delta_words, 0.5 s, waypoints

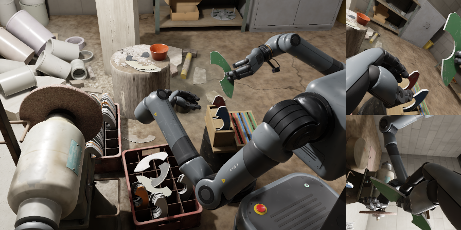R 229 675 1025, -86 50 7, -23 -28 -93, 0, tips 17 40 123, 24 53 124, 6 54 124, -14 43 57. L 105 772 975, 94 34 8, 11 -8 -99, 26, tips 17 -25 123, 25 -68 125, 6 -68 125, -15 -69 121. Base. Camera 1302, 1 65 76, 100 -2 0

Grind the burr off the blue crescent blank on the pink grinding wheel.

R right 47 down 7 away 9 tipnear 9 cw 13 tipright 14 open 1t505534482i498481491m500484491r500500500 L right 49 down 37 tipnear 1 cw 1 tipleft 3 open 1t500501500i500499500m500500500r500500500 B500500500
